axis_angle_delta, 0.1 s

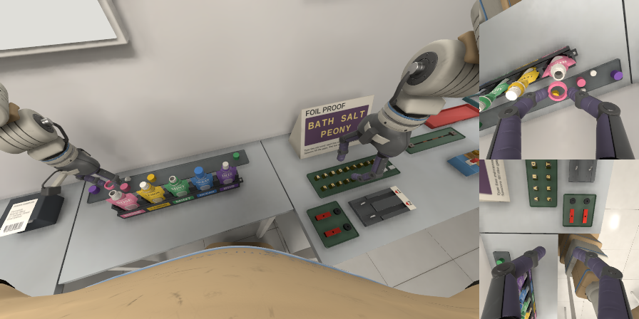R 308 -277 300, 0 0 -100, -96 -26 0, 41, tips 0 -29 146, 0 28 147. L 312 412 191, 4 2 -100, 7 100 2, 27, tips 0 20 146, 0 -24 146. Base. Head 0 55. Camera 89 1 642, 57 0 -82, 0 -100 0

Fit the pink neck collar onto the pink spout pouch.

right position: 0.0 0.0 0.0; gripper: 4.1; index: 0.0 0.1 0.0
left position: -0.8 0.1 -0.4; rotation: -0.53 0.80 -0.27 0.1; gripper: 1.3; thumb: 0.0 -0.1 0.0; index: 0.0 0.3 -0.1
base: 0.0 0.0 0.0
head: 0.1 0.0
